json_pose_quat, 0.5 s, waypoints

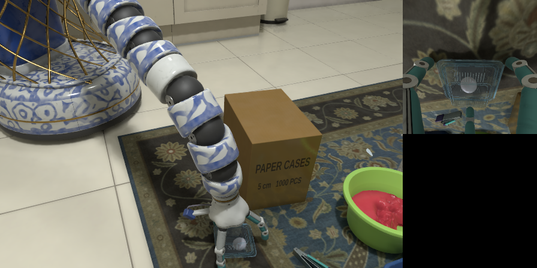R 800 -512 29, 17 2 -98, 19 98 5, 133, tips 0 -75 147, 65 37 147, -64 37 147. Camera 858 -1006 693, -22 79 -58, 96 27 0
{"arm": {"position": [0.800, -0.512, 0.029], "rotation": [0.086, 0.096, 0.991, 0.018], "gripper": 0.133, "thumb": [0.000, -0.075, 0.147], "index": [0.065, 0.037, 0.147], "middle": [-0.064, 0.037, 0.147]}}

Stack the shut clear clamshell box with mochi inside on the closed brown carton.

{"arm": {"position": [0.799, -0.513, 0.029], "gripper": 0.124, "thumb": [0.000, -0.069, 0.149], "index": [0.059, 0.033, 0.149], "middle": [-0.064, 0.038, 0.147]}}
